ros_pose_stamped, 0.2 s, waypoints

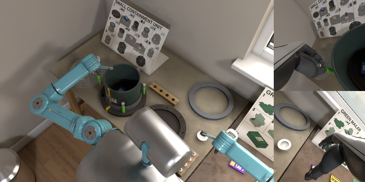R 496 -143 901, -1 1 -100, 100 -9 -1, 90, tips 15 -6 124, 21 99 125, 4 99 125. L 387 554 931, 3 -2 -100, -62 -78 -1, 7, tips 16 -35 124, 21 -55 125, 4 -58 125. Base. Camera -148 -201 2050, 42 39 -82, 67 -74 0
right_pose: {position: {x: 0.4961, y: -0.1425, z: 0.9011}, orientation: {x: -0.738, y: -0.674, z: 0.000, w: 0.005}}
right_gripper: {position: 0.0897}
right_thumb: {thumb_x: 0.0150, thumb_y: -0.0056, thumb_z: 0.1245}
right_index: {index_x: 0.0210, index_y: 0.0989, index_z: 0.1252}
right_middle: {middle_x: 0.0042, middle_y: 0.0993, middle_z: 0.1254}
left_pose: {position: {x: 0.3870, y: 0.5536, z: 0.9315}, orientation: {x: 0.944, y: -0.329, z: 0.016, w: 0.003}}
left_gripper: {position: 0.0066}
left_thumb: {thumb_x: 0.0155, thumb_y: -0.0353, thumb_z: 0.1239}
left_index: {index_x: 0.0212, index_y: -0.0554, index_z: 0.1248}
left_middle: {middle_x: 0.0045, middle_y: -0.0584, middle_z: 0.1253}
base: {forward: 0.0000, left: 0.0000, turn_left: 0.000}

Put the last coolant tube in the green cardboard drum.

right_pose: {position: {x: 0.4965, y: -0.1426, z: 0.9011}, orientation: {x: -0.738, y: -0.674, z: -0.001, w: 0.004}}
right_gripper: {position: 0.0895}
right_thumb: {thumb_x: 0.0154, thumb_y: -0.0051, thumb_z: 0.1241}
right_index: {index_x: 0.0210, index_y: 0.0990, index_z: 0.1251}
right_middle: {middle_x: 0.0042, middle_y: 0.0991, middle_z: 0.1254}
left_pose: {position: {x: 0.3637, y: 0.5336, z: 0.8972}, orientation: {x: 0.937, y: -0.349, z: 0.013, w: 0.007}}
left_gripper: {position: 0.0000}
left_thumb: {thumb_x: 0.0163, thumb_y: -0.0466, thumb_z: 0.1205}
left_index: {index_x: 0.0204, index_y: -0.0493, index_z: 0.1227}
left_middle: {middle_x: 0.0048, middle_y: -0.0531, middle_z: 0.1230}
